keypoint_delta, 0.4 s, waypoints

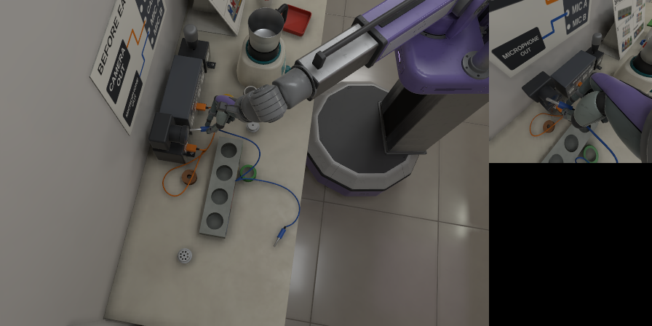R -77 949 422, -50 77 -39, -24 31 92, 0, tips 16 39 122, 16 61 122, 7 33 70, -8 29 64, -17 31 57. Base. Camera 1169, 1 95 32, 100 -2 0

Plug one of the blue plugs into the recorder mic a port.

R501591613507521534518521535t503517493i502483495m500500501r500500498l501500501 B500500500
